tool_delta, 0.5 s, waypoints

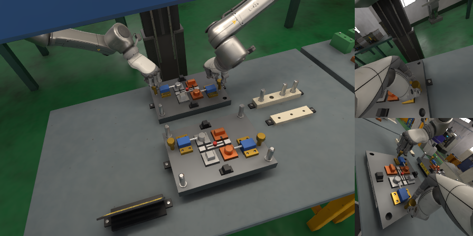R -162 563 700, 1 100 1, 80 0 -60, 9, tips 15 31 134, 17 66 136, 7 48 68, -11 47 60. L 108 563 697, 15 98 11, 55 1 -84, 10, tips 15 -31 134, 17 -66 136, 7 -49 68, -11 -47 60. Base. Camera 643, -8 74 67, 99 11 0

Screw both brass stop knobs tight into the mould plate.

R500496501500499614491t502516495i503481493m500500500r500500500 L502499501479502612490t499477493i503524490m500501501r500500500 B500500500
